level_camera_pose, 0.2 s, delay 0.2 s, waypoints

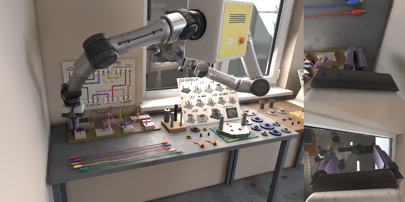R 165 226 1446, -75 -48 46, 10 -76 -64, 94. L -356 520 1040, 0 100 -3, -100 0 -7, 9. Base. Camera 1411, 1 35 94, 100 -3 0
R541557612425452546510424436094 L411630510500600497400500493009 B500500500

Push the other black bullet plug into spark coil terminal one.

R541556612424453545510424436094 L412631516491593535403500476000 B500500501
